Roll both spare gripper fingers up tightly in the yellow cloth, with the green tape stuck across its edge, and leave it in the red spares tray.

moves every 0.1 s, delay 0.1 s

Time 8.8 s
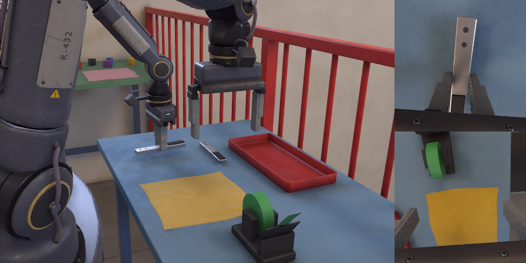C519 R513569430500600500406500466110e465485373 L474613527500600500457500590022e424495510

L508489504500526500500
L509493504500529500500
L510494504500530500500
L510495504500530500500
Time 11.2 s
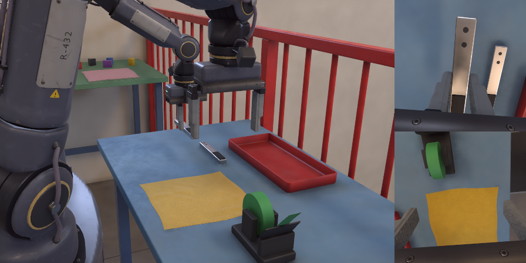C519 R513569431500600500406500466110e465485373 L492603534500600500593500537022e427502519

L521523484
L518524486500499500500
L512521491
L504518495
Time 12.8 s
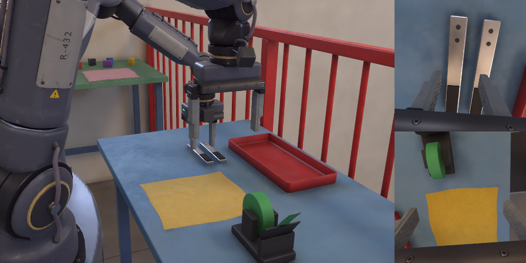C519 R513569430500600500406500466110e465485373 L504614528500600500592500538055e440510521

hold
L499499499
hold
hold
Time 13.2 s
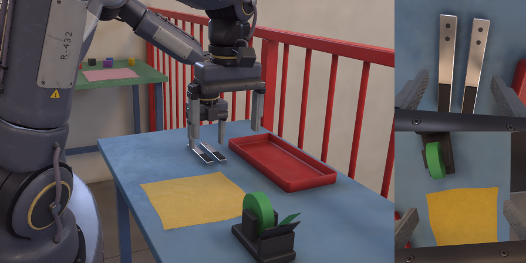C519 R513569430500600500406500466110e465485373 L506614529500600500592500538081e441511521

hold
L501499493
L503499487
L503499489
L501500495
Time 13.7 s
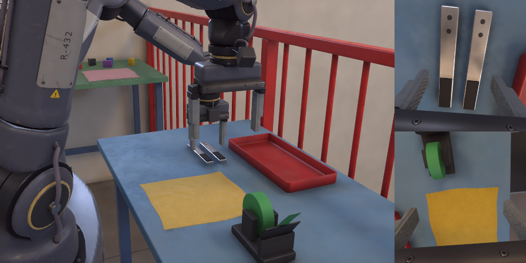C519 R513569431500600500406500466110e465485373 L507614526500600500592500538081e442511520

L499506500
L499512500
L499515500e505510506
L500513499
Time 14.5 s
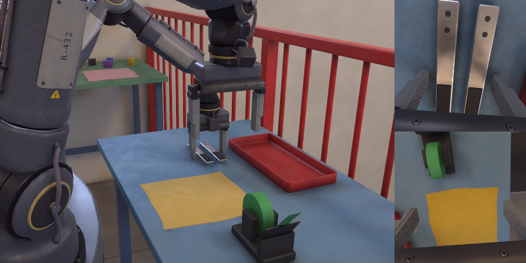C519 R513569430500600500406500466110e465486373 L507620526500600500592500538081e444514522

hold
hold
L499499499500500500460
L499499499500500500460
L499499499500500500460
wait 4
L500499500500500500460
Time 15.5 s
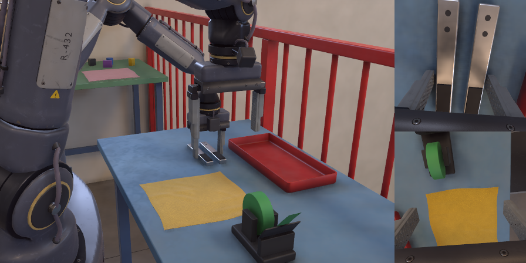C519 R513569430500600500406500466110e465486373 L507620526500600500592500538060e444514522

L500500500500500500460
L499500499500500500460
L499500499501500500460
L499500499500500500460
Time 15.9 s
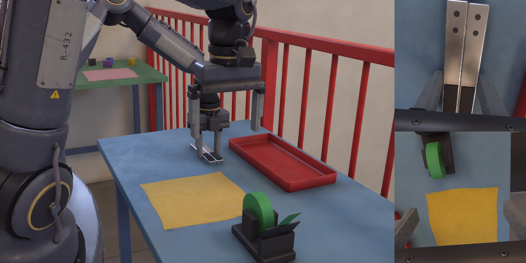C519 R513569430500600500406500466110e465486373 L507620526500600500592500538043e444514522

hold
hold
hold
hold
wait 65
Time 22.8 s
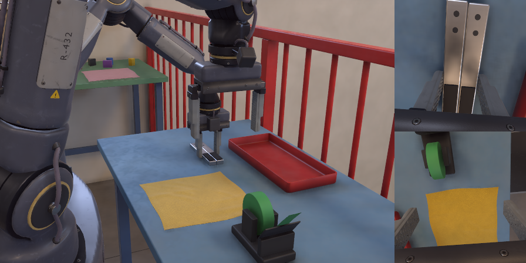C519 R513569430500600500406500466110e465486373 L507620526500600500593500538043e444514522

hold
hold
hold
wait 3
R492507501500500500460 L500488499
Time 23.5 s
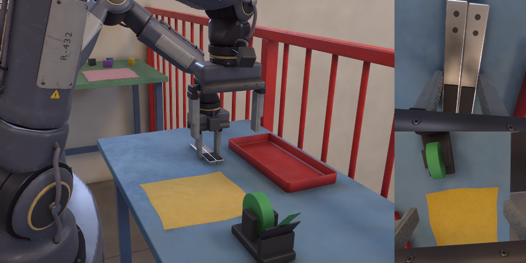C519 R513569430500600500406500466110e465486373 L507620526500600500592500538043e444514522

R485514502500500500460e495498503 L501477494
R478521503500499499460 L507477476
R474526503 L514485455501501500500
R473528503501500500460 L518493442501502500500
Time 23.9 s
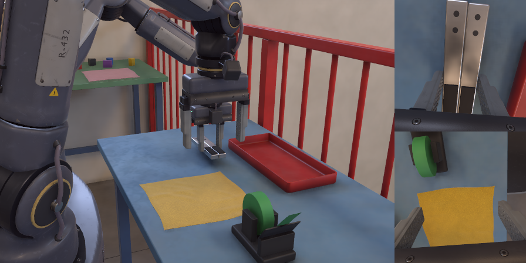C519 R506575432501600500406500465089e463485374 L509613520500600500592500538043e443511519

R472528504501500501460 L520496437
R471528504500500500462 L520497437
R471528505 L520497436500501500500
R472528504 L519497438
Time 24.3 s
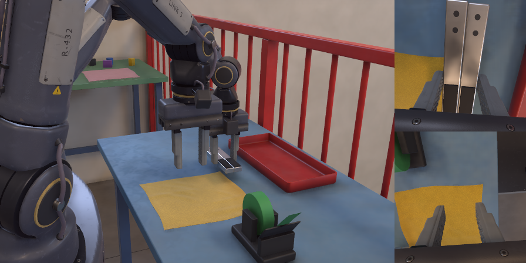C519 R495588434500600500406500466032e462485377 L518612494500600500593500536043e452510510

R474526504 L517499443500501500500
R478521503 L513506457
R485514502 L508513472499501499500
R492507501 L503518487
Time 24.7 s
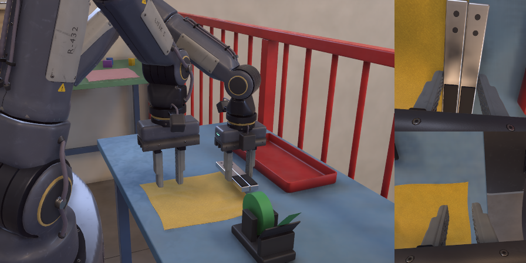C519 R485598435500600500406500466029e462485382 L524614473500600501594500535043e462512498

L500518496
L499512500
hold
hold
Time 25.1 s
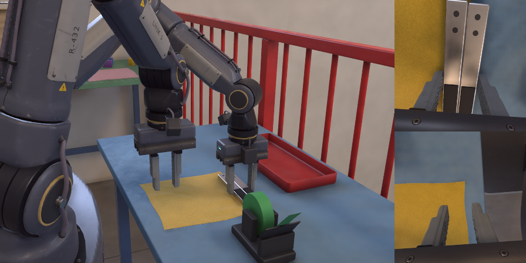C519 R484599436500600500406500465029e462485384 L525620471500600500594500535043e466516497

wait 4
L499499500500500500514
L499499500500500500511
hold
hold
hold
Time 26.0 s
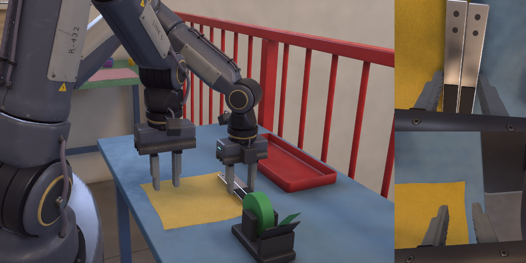C519 R484599436500600500406500465029e462485384 L525620471500600500594500535050e466516497

hold
L499495499
L499485499
L493477500500500500475
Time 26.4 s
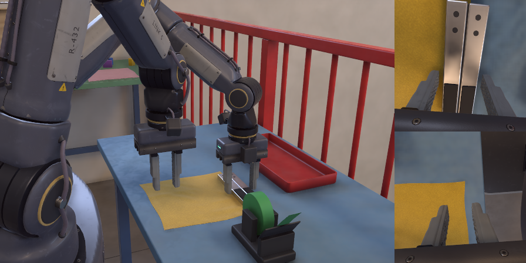C519 R484599436500600500406500465029e462485384 L525619471500600500594500535054e466515497

L479475501
R498500501 L464478502
R497503503 L450484503
R497505505 L443489503
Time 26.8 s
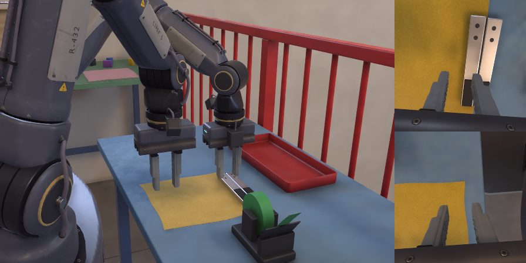C519 R484599436500600500406500465029e462485384 L515609472501600500594499535029e457507499

R497506505 L441491503
R497505505 L440491503
R497505505 L440491503
R498504504 L445492502
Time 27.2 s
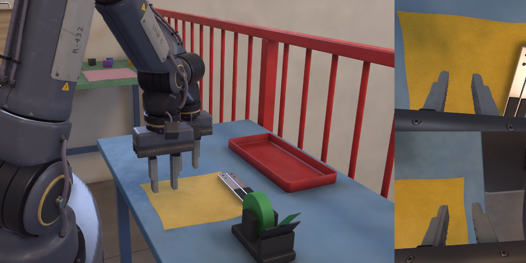C519 R483602438500600500406500465029e463486387 L490606473501600500594499535029e440497501

L451493502
L462494501
L475496501
L486498500
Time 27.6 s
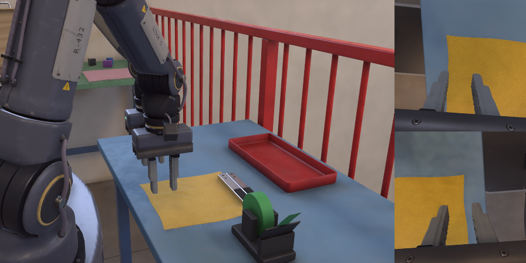C519 R482602439500600500406500465029e463487389 L472603474501600500594499535029e423490501

L494499500
hold
hold
R499510503 L501509496
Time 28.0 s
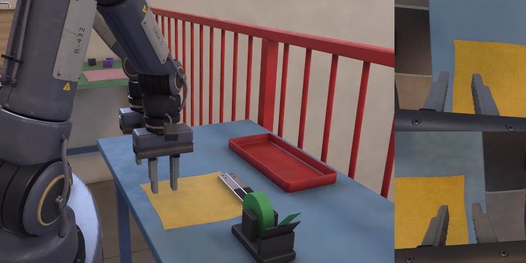C519 R483602439500600500406500465029e463487389 L470603474500600500594500535029e419489500

R499520506 L503519493
R500528509 L504527492
R500529509 L504529492
R499525506 L502525494
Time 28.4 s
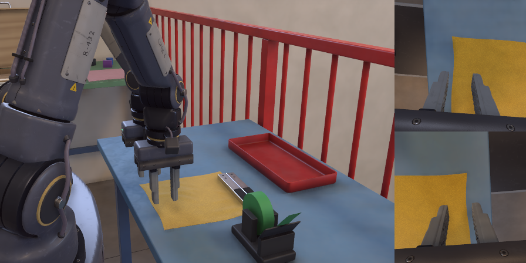C519 R483611442500600500406500465029e466489396 L471611472500600500594500535029e428492501

R498520503e504509520 L501520496
R499517500e503508516 L500516498
R499515499e504507513 L499514499
R499509499e504505507 L499508499e510505502
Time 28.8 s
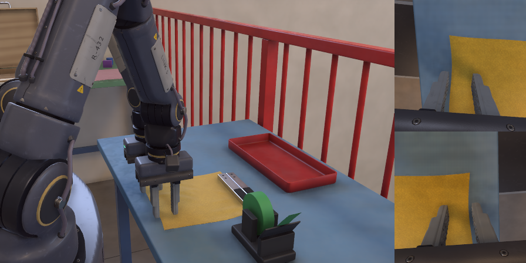C519 R482620443500600500406500465029e468493405 L472620471500600500594500535029e439495499

R499502500e502502502
Re501501501 L499500500
R499501500500500501470 L499500500500500500471
hold
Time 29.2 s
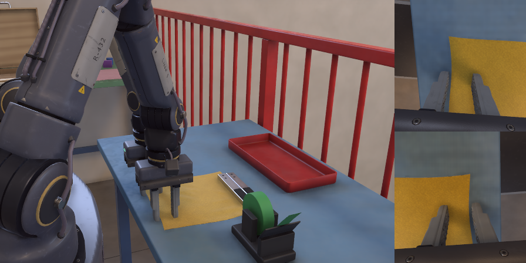C519 R482621443501600500406501466029e469494407 L472621471500600500594500535029e441497500

hold
hold
R499501499
hold
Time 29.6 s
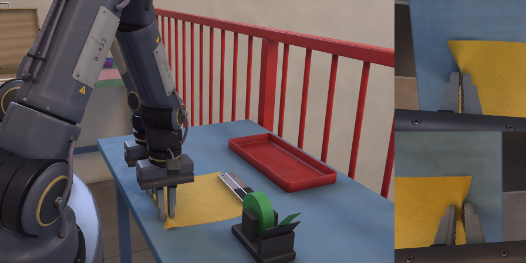C519 R483621444500600500406500466004e469494407 L472621471501600500594499535002e441496500

hold
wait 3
R502492499 L503491500
R507481501 L508480502
R513470504500500500500 L514470505
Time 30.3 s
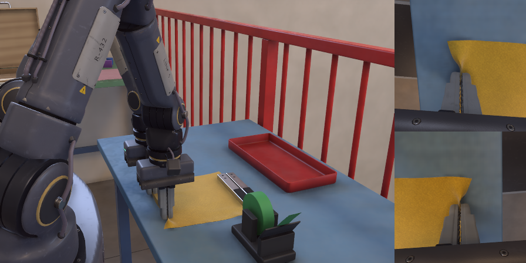C519 R483620444500600500406500465002e469494406 L472620471500600500594500535002e440496500

R517465506 L518464506
R524463508 L525462509
R530465510 L532465511
R538469513 L540469514
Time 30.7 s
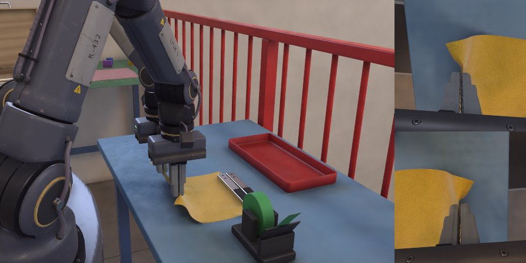C519 R490607446500600500406500465002e469491397 L480606474500600500594500535002e431493502

R544473515 L544473516
R548475517e514509509 L549475517
R548477517 L549478517501500500500
R548481517 L549481518
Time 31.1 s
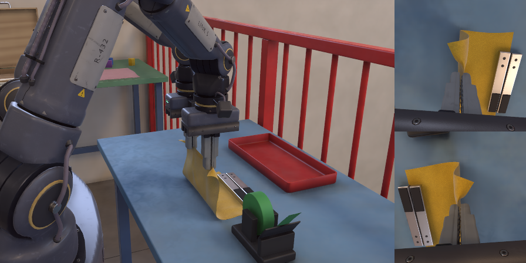C519 R508595453499600500406499466002e474493397 L498594481500600499594500535002e435496504

R549485517 L549484517
R548490517 L548489517
R547492517 L548492517
R546496516 L547496517
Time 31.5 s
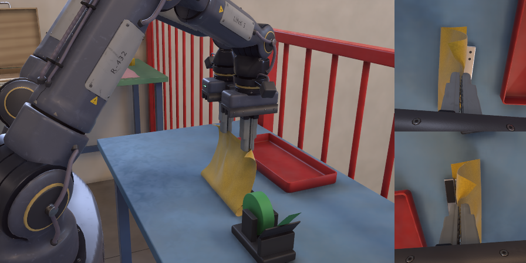C519 R529588461499600500406499466002e483500404 L519588488499600500594501535002e447502504

R543501515 L543501515
R535510512 L535510512
R526519509 L526519509
R520525507 L520525507
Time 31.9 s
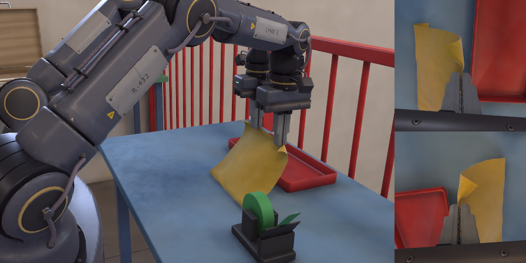C519 R547589467499600500406499466002e493514412 L537589495499600500594501535002e461513503

R515529506 L516529506
R511532504 L511532504
R507532502 L507533502
R505527501 L505528501
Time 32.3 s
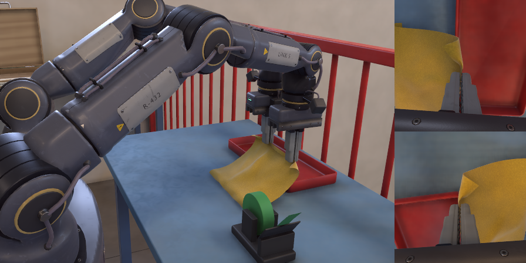C519 R554601470500600500406499466002e499525417 L545601498500600500594500535002e469522502

R503521501 L503522501
R501511500 L501511500
R500504499
L499499499
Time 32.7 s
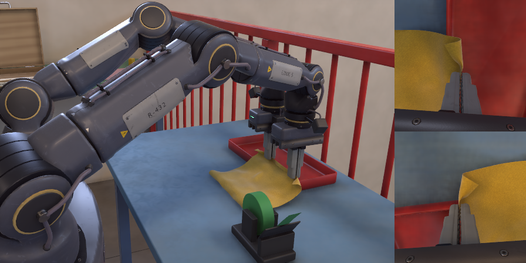C519 R556610471500600500406500466002e501530419 L546610498500600500594500535002e471527503

hold
R499499499500500500520 L499499499500500500520
hold
hold
hold
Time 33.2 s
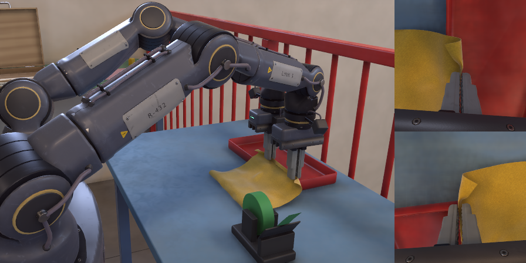C519 R556611471500600500406500466011e501530418 L546610498500600500594500535002e471527503

hold
hold
R500499500 L500498500
R505494502 L506493503
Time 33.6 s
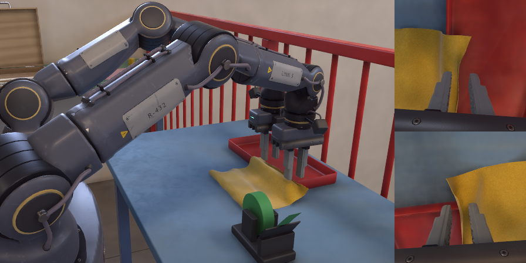C519 R556611471500600500406500466022e501530418 L546610498500600500594500535022e471527503

R509488503 L510487507
R501481500 L498480513
R486477495500500500540 L479475517500500500504
R471478492500500499540 L462472518
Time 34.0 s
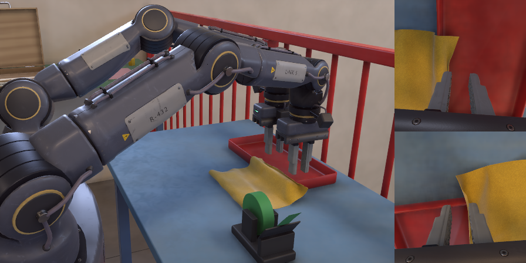C519 R558607471499600500406500466022e501532419 L548606501500600500594500535022e472528503

R463486490500500499540 L454476514
R458495490500500500540e478465490 L447484505
R458499491500500501534e478471492 L442493496500500500497
R459501492 L439498491
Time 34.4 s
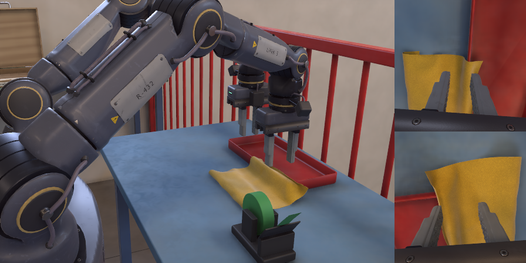C519 R544601468501600500406501466053e493515414 L530597507500600500594500535026e455512509

R462501493 L437499489
R470501494 L437499489
R480500496 L439499489
R490499498 L445500490
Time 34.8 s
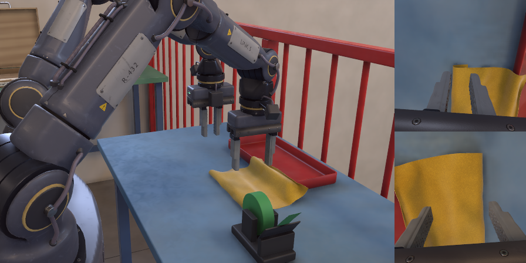C519 R529601465500600500406500466073e486506411 L505596503501600500594499535023e436499510

L453500491
R499500499 L466499493
L479499495
L490499498
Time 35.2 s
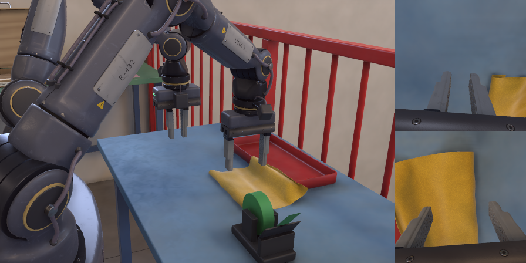C519 R527601465500600500406500466073e485505410 L485596500501600500594499535023e421493507

L496500499
hold
hold
R497507505
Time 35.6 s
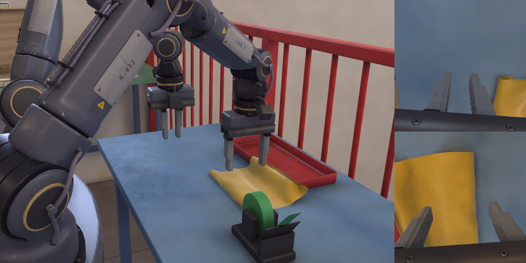C519 R527601465500600500406500466073e485505410 L483596499500600500594500535023e419492506

R495516513
R494524519
R494526520
R495525515
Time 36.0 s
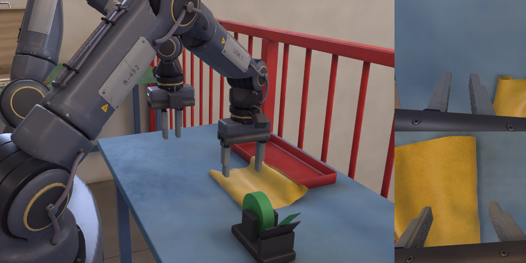C519 R525609471499600500406499466073e486509415 L483596499500600500594500535023e419492506

R497523508
R499519502
R499517500
R499510499
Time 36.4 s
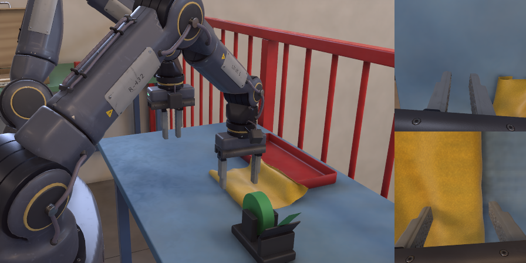C519 R524618475500600500406500466073e487515421 L483596499500600500594500535023e419492506

hold
hold
R500499499500500499495
hold
hold
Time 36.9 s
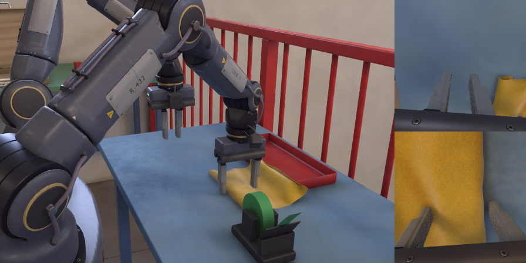C519 R524620475500600500406500466073e488516421 L483596499500600500594500535023e419492506

R499500499500500500495
R499499499500500500495
R500499499501500500495
R500499499501500500495
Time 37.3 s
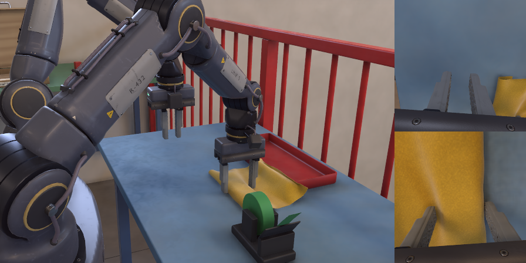C519 R524620475500600500406500466063e488516422 L483596499500600500594500535023e419492506

R499500499500500500495
R499499499500500500495
R499499499500500500495
R500499499500500500495
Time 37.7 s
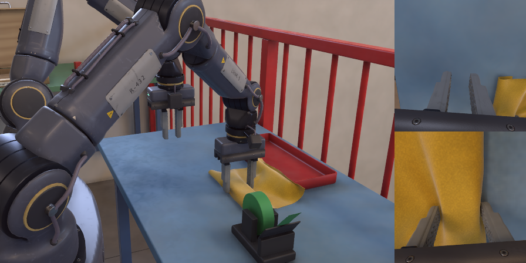C519 R524620475500600500406500466053e488516421 L483596499500600500594500535023e419492506

R500500499500500500495
R500499499500500500495
hold
hold
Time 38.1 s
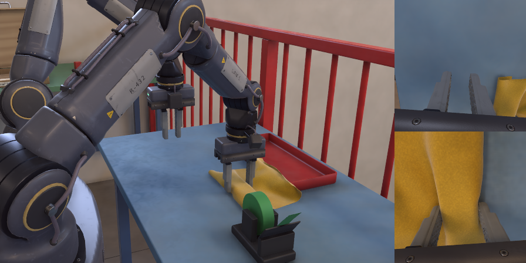C519 R524620475500600500406500466046e488516421 L483596499500600500594500535023e419492506

R499499499500500500495
hold
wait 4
R498489498
R495477497
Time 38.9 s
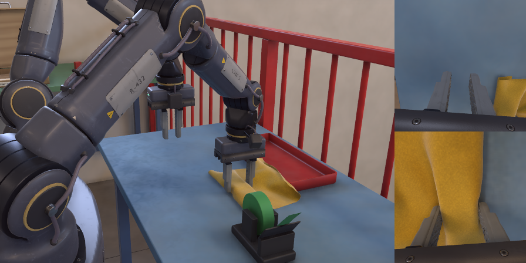C519 R524620475500600500406500466046e488516422 L483596499500600500594500535023e419492506

R490468495
R484466493500500502500
R472468489498500508500
R461473485495500513500
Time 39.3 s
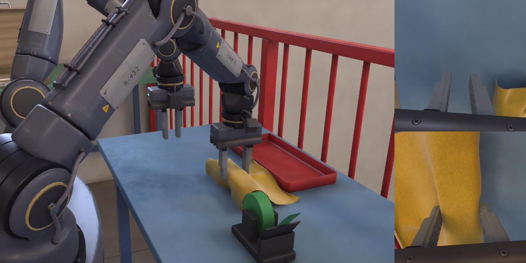C519 R520609473499600500406499466046e484509417 L483596499500600500594500535023e419492506

R454476483494499515500e492487489
R452476482494499516500
R452477482494500516500
R452477482494500516500
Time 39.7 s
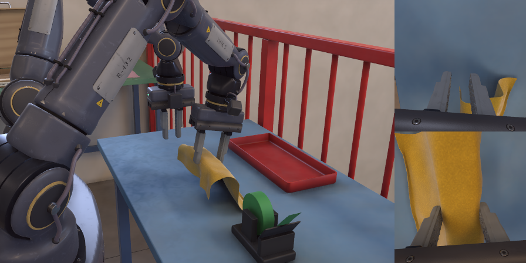C519 R503599467479598492409478466046e481503411 L483596499500600500594500535023e419492506

R453478482495500515500
R458480483495500513500
R467484487496500511500
R478489491497500508500
